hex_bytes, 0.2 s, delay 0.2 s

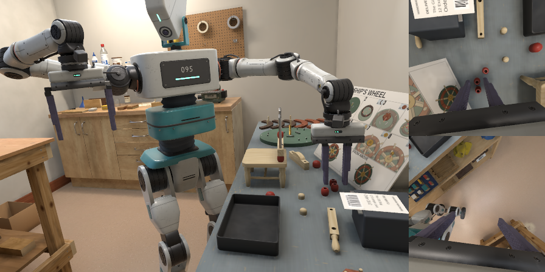R -341 146 728, 0 100 0, -87 0 -49, 128. L 351 355 720, 1 100 0, -96 1 26, 39. Base. Camera 392, -2 25 97, 100 9 0

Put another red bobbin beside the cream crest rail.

8008008008008008000007938855747F9804800B23800800800
